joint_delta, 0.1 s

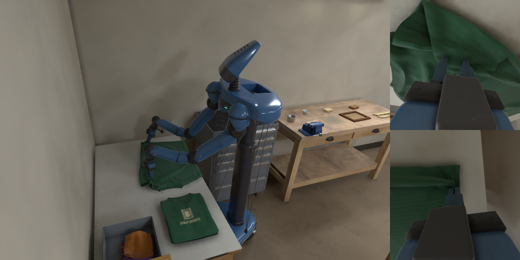R joints 36 26 81 7 -87 -38, 569 -533 33, 34 -10 -93, 4 -99 12, 2. L joints -27 40 59 0 -99 41, 596 -49 28, 0 0 -100, 24 -97 0, 36. Torso joints 649. Base. Camera 685 1443 1206, -24 -85 -48, -97 25 3

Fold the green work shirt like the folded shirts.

R500500500500500500501 L499498489500514501500 B500500500
